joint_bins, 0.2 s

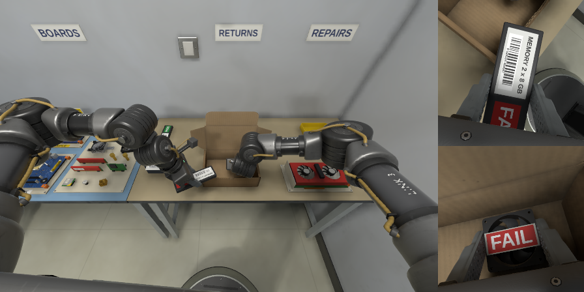R joints 77 9 -107 90 -60 -51 -19, 600 -47 22, 63 3 -78, 6 -100 1, 60. L joints 84 35 -90 130 -69 -20 -60, 442 114 133, 21 -36 -91, -86 -50 0, 47. Torso joints 745. Base. Head 4 47. Camera 130 6 640, 68 5 -73, 7 -100 0

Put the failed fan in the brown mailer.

128 128 128 128 128 128 128 173 128 128 128 128 128 128 128 96 128 128 128 128 128 128
